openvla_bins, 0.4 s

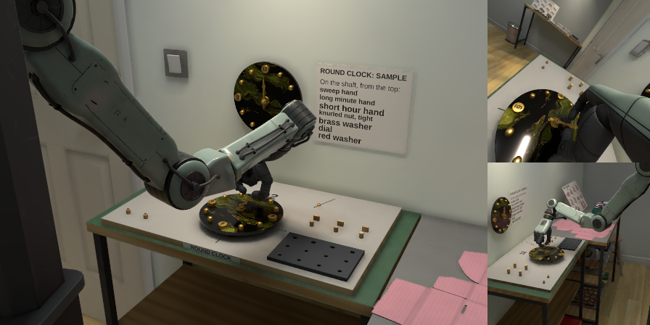R 17 86 1343, 0 92 40, -73 -27 62, 10, tips 22 36 129, 24 77 131, 8 53 89, -14 48 80. Base. Camera 1517, -2 -93 -38

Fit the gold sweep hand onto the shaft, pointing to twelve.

174 125 144 129 176 148 21 128 128 128 128 128 128 128 128 128 128 128 128 128 128 128
